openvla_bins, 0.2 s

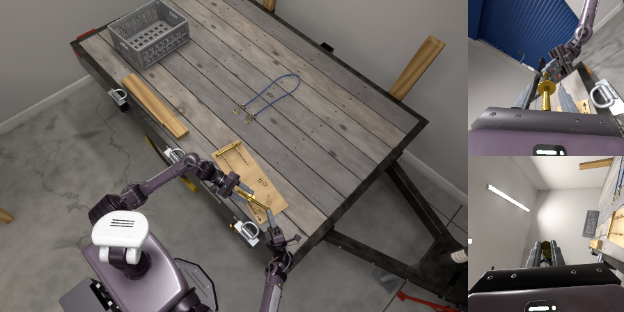R 148 238 1345, -29 -96 -1, -7 1 100, 18. L 59 172 1341, 85 53 4, -47 71 53, 50. Base. Camera 2246, 4 -48 -88

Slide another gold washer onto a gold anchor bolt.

128 128 128 128 128 128 1 116 121 127 128 128 128 115 128 128 128
